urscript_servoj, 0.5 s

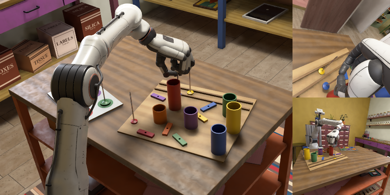R joints -19 27 71 -68 88 57, 733 79 112, 4 -7 -100, 57 -82 8, 0, tips 25 55 154, 26 76 157, 9 62 91, -14 59 81, -31 59 74. Torso joints 351. Base. Camera -312 -599 902, 64 51 -57, 57 -82 -10
servoj([-0.3345, 0.4781, 1.2378, -1.1805, 1.5362, 0.9989])
rq_move(255)
set_thumb([0.025, 0.055, 0.154])
set_index([0.026, 0.076, 0.157])
set_middle([0.009, 0.062, 0.091])
set_ring([-0.014, 0.059, 0.081])
set_little([-0.031, 0.059, 0.074])
set_torso([0.351])
set_base([0.000, 0.000, 0.0000])

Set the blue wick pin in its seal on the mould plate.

servoj([-0.3415, 0.4937, 1.0062, -1.2398, 1.7489, 0.7583])
set_thumb([0.026, 0.061, 0.152])
set_index([0.027, 0.071, 0.154])
set_middle([0.009, 0.064, 0.090])
set_ring([-0.015, 0.061, 0.080])
set_little([-0.031, 0.059, 0.072])
set_base([0.000, 0.000, 0.0001])
